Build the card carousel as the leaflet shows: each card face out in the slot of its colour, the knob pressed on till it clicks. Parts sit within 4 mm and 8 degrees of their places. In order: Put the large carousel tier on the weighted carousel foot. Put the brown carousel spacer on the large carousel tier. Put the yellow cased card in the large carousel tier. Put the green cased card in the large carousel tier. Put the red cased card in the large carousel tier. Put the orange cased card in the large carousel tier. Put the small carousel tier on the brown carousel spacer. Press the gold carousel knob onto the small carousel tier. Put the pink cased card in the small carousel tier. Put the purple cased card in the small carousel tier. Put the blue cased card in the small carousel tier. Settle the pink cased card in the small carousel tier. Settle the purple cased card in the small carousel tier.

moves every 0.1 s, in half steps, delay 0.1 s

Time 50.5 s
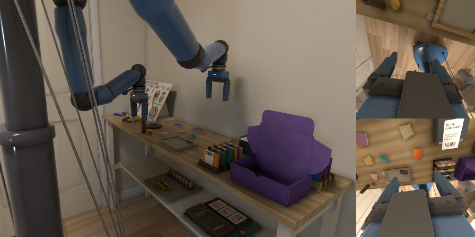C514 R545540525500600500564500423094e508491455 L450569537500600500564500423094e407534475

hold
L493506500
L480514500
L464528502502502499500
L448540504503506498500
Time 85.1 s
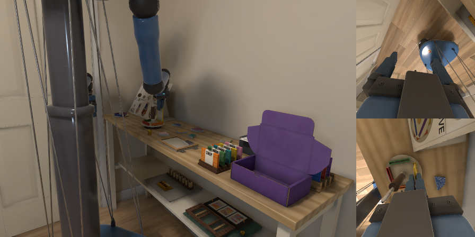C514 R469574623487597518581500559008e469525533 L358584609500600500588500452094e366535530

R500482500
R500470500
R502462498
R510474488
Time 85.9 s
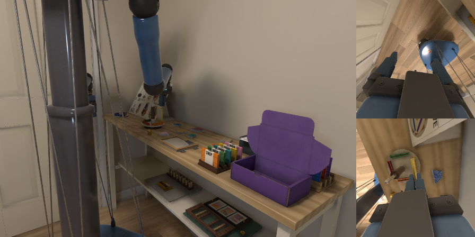C514 R474567617487598518581500559008e470527529 L358584610500600500588500452094e366535530

R578506415497500496500
R577506413497500496500
R577506413497500494500
R578506415497500494500
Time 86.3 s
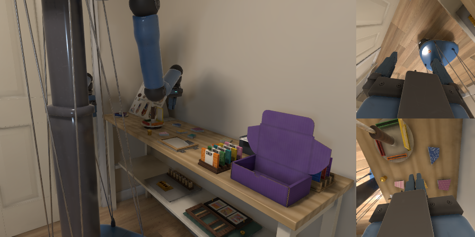C514 R491568598489598516581499559008e472531516 L358584609500600500588500452094e366535530

R578504415497500496500
R580504414495500497500
R580504414495502495500
R580502414
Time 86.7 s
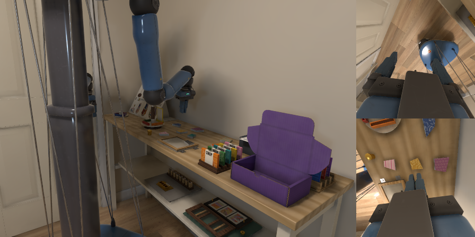C514 R509569579492599515581498559008e472533505 L358584609500600500588500452094e366535530

R579502412497500496500
R579502412495500495500
R577500413495500495500
R577500413495500497500
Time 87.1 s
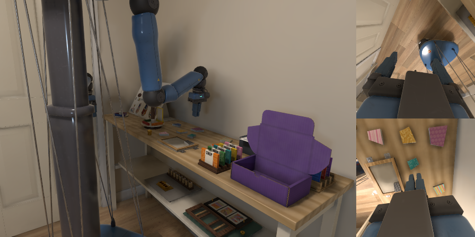C514 R526569560495599513581497558008e472534500 L358584609500600500588500452094e366535530

R579500412495500497500
R579500410495500497500
R577500411495500497500
R577500409495500497500
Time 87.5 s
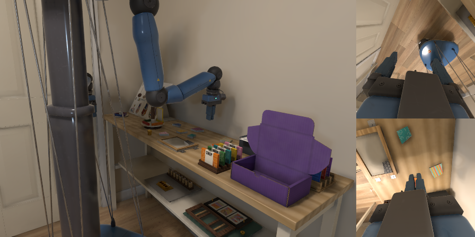C514 R543569540497599510581497558008e476534499 L358584609500600500588500452094e366535530

R577498409496500499500
R575498409496502499500
R572498407494502499500
R572498405494500499500
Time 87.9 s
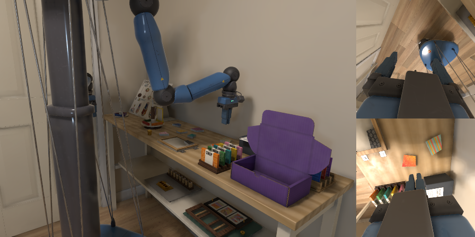C514 R559569520498600508581497558008e485532498 L358584609500600500588500452094e366535530

R572500405
R570500404496500499500
R567498402494500499500
R565500402494500499500
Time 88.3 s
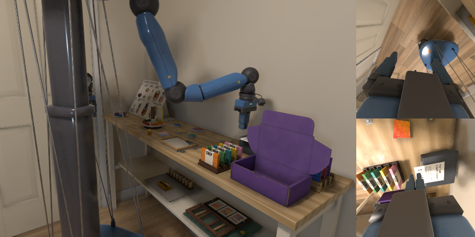C514 R574569499498600505581499558008e498528494 L358584609500600500588500452094e366535530

R563500401494500499500
R561502399494500501500
R559502399494500501500
R555504400
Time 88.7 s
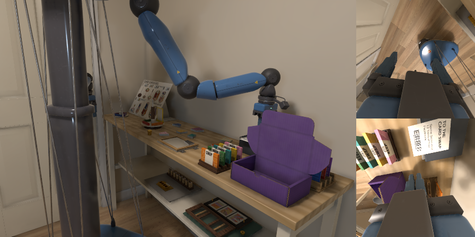C514 R588570477497600501581502558008e511521487 L358584609500600500588500452094e366535530

R551506403496500499500
R541506416494500501500
R528506437
R518506463
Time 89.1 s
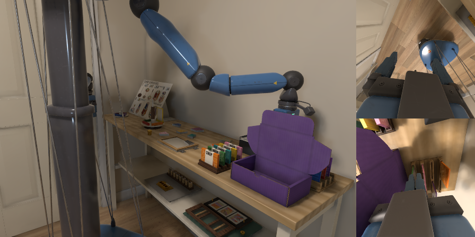C514 R599571456496600498581505558008e524511477 L358584609500600500588500452094e366535530

R507504483
R503502495498500498500
hold
hold
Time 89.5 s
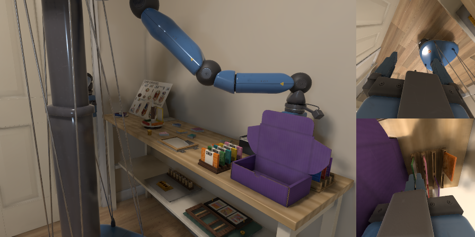C514 R601572450496600497581505558008e527507474 L358584609500600500588500452094e366535530

hold
R500500500500500500518
hold
hold
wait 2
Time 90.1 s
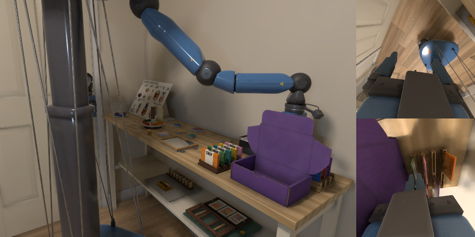C514 R601572450496600497581505558008e527507475 L358584609500600500588500452094e366535530

hold
hold
R500506500
R498514498
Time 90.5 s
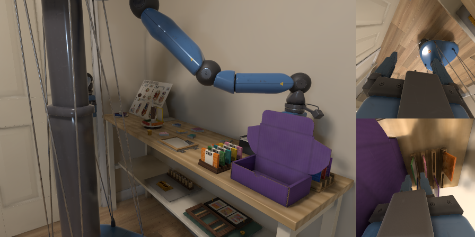C514 R601572450496600497581505558026e527507475 L358584609500600500588500452094e366535530

R498522498500502500500
R500526500
R500522500
R500518500
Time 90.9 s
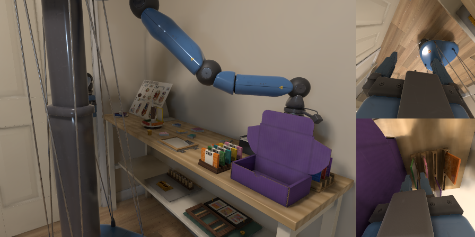C514 R601577450496600497582505557026e528507474 L358584609500600500588500452094e366535530

hold
R500502500
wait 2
R500500500500500500475
hold
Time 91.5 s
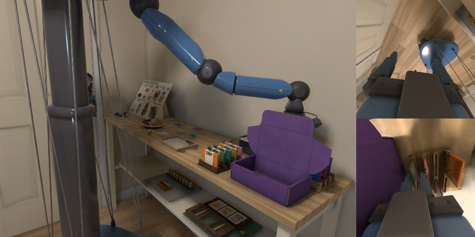C514 R601580450496600497582505557026e528506474 L358584609500600500588500452094e366535530

hold
R500498500
hold
hold
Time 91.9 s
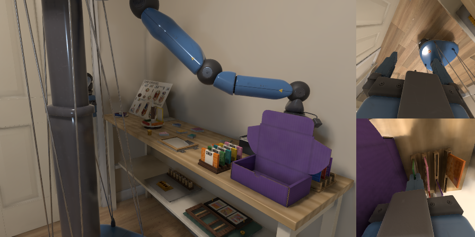C514 R601580450496600497582505557003e528506474 L358584609500600500588500452094e366535530

R500494500
R500482500
R500466502
R501450504500504500500
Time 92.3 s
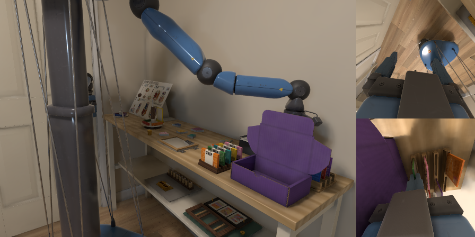C514 R601578450496600497582505557003e528507474 L358584609500600500588500452094e366535530

R495442519502514498500
R485444545503526495500
R473450573505534493500
R463454595505538491500
